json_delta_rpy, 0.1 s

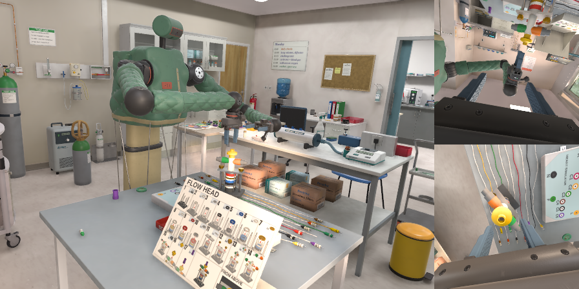R 638 -22 287, 0 -1 -100, -7 -100 1, 56. L 597 240 320, -9 -100 1, 100 -9 0, 80. Base. Camera 1584 -1275 642, -62 75 -23, 76 65 5

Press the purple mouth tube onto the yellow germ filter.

{"right": {"position": {"x": -10.4, "y": -25.0, "z": -6.1}, "rotation": {"roll": -0.1, "pitch": -0.1, "yaw": -0.7}}}
